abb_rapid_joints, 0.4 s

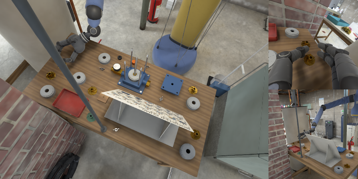R joints 77 32 -122 61 -12 -49 -151, 1125 -466 98, 80 -43 -42, -32 -90 29, 26, tips 0 -25 177, 15 24 178, -15 24 178. Torso joints 876. Base. Camera 1378 186 900, -37 -19 -91, -55 83 6
MoveAbsJ [77.4,32.0,-122.3,61.4,-12.3,-48.7,-151.1], vmax, fine, tool0;
g_MoveTo 26.3;
Set_thumb [0.0,-25.2,176.7];
Set_index [15.2,23.6,178.2];
Set_middle [-15.2,23.7,177.7];
Set_torso [876.2];
Set_base [0.0,0.0,0.0];

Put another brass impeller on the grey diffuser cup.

MoveAbsJ [75.8,30.7,-122.2,57.2,-12.2,-48.1,-150.7], vmax, fine, tool0;
g_MoveTo 26.4;
Set_thumb [0.0,-25.9,176.8];
Set_index [15.2,23.4,177.9];
Set_middle [-15.2,23.8,177.7];
